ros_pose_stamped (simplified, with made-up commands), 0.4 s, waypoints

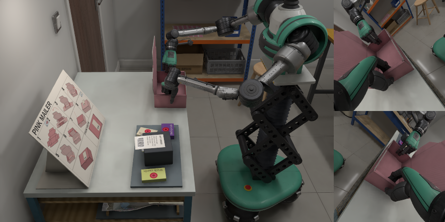R 541 -116 46, 8 3 -100, 4 100 3, 4, tips 16 40 122, 23 59 124, 7 60 124, -11 43 56, -22 42 51. L 543 123 44, 8 -2 -100, -1 100 -2, 4, tips 15 -38 123, 23 -57 124, 5 -57 124, -11 -43 56, -22 -42 51. Base. Camera 570 1402 901, 0 -81 -58, -100 0 0
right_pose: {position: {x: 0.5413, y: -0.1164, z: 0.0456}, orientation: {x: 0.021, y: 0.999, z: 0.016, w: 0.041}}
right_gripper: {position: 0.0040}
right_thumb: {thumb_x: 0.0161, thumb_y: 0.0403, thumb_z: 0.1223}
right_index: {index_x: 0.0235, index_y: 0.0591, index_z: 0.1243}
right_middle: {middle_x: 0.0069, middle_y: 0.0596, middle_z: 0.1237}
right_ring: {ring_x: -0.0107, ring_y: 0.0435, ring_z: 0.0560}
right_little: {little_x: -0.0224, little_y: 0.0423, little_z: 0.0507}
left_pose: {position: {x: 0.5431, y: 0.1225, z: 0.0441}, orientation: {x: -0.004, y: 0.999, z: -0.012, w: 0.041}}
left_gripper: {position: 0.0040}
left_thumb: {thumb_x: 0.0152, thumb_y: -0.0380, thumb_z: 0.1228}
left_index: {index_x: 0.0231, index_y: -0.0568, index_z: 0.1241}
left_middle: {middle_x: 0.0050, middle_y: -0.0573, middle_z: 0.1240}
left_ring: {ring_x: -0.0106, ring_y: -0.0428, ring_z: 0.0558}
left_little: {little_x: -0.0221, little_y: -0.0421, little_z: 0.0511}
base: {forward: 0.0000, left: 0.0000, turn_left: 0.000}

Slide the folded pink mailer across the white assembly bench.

right_pose: {position: {x: 0.5438, y: -0.1175, z: 0.0411}, orientation: {x: 0.021, y: 0.999, z: 0.015, w: 0.039}}
right_gripper: {position: 0.0003}
right_thumb: {thumb_x: 0.0181, thumb_y: 0.0604, thumb_z: 0.1132}
right_index: {index_x: 0.0211, index_y: 0.0472, index_z: 0.1195}
right_middle: {middle_x: 0.0060, middle_y: 0.0496, middle_z: 0.1195}
right_ring: {ring_x: -0.0099, ring_y: 0.0426, ring_z: 0.0567}
right_little: {little_x: -0.0221, little_y: 0.0423, little_z: 0.0507}
left_pose: {position: {x: 0.5460, y: 0.1232, z: 0.0418}, orientation: {x: -0.005, y: 0.999, z: -0.013, w: 0.041}}
left_gripper: {position: 0.0003}
left_thumb: {thumb_x: 0.0185, thumb_y: -0.0601, thumb_z: 0.1128}
left_index: {index_x: 0.0212, index_y: -0.0480, index_z: 0.1211}
left_middle: {middle_x: 0.0054, middle_y: -0.0475, middle_z: 0.1197}
left_ring: {ring_x: -0.0107, ring_y: -0.0428, ring_z: 0.0556}
left_little: {little_x: -0.0216, little_y: -0.0421, little_z: 0.0512}
base: {forward: 0.0458, left: -0.0010, turn_left: 0.000}
